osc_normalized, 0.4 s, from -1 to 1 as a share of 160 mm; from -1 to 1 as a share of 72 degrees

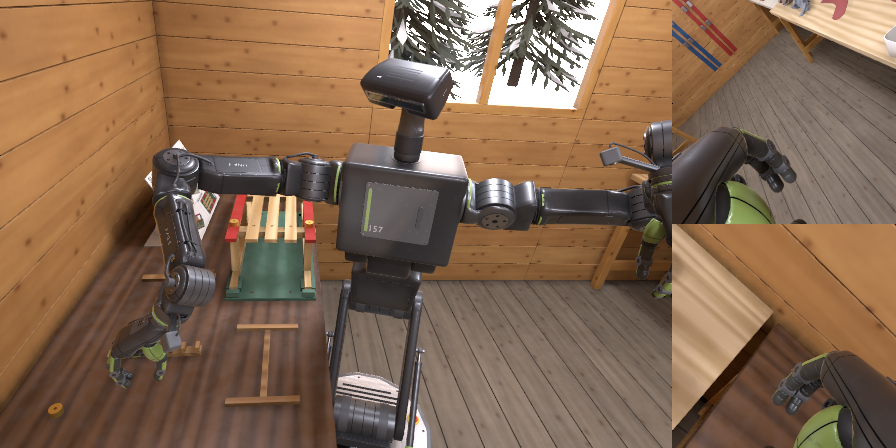R 496 -429 188, -2 0 -100, 34 -94 -1, 36, tips 15 22 124, 24 73 125, 6 73 125, -10 40 66, -21 39 59. L 363 401 480, 1 0 -100, -99 -17 -1, 33, tips 16 -23 124, 24 -71 126, 7 -71 125, -10 -40 66, -21 -39 60. Base. Camera 963 -28 831, -87 -12 -48, -17 98 7

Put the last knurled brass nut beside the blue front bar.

[-0.026, -0.562, -0.268, -0.004, -0.002, 0.037, 0.25, 0.000, 0.000, 0.000, 0.000, 0.000, 0.000, 0.000, 0.000, 0.000, 0.000, 0.000, 0.000, 0.000, 0.000, 0.000, 0.001, -0.003, 0.001, 0.000, 0.000, 0.000, 0.32, 0.000, 0.000, 0.000, 0.000, 0.000, 0.000, 0.000, 0.000, 0.000, 0.000, 0.000, 0.000, 0.000, 0.000, 0.000, 0.000, 0.000, 0.000]
